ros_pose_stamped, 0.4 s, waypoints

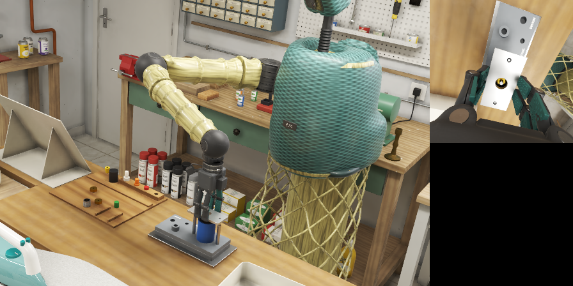R 698 61 148, 0 0 -100, -99 -14 0, 58. Camera 1878 1053 1042, -70 -59 -39, -67 74 9
pose: {position: {x: 0.6980, y: 0.0605, z: 0.1483}, orientation: {x: -0.754, y: 0.657, z: -0.003, w: 0.000}}
gripper: {position: 0.0577}

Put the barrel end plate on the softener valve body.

pose: {position: {x: 0.6972, y: 0.0615, z: 0.1432}, orientation: {x: -0.754, y: 0.657, z: -0.003, w: 0.001}}
gripper: {position: 0.0500}
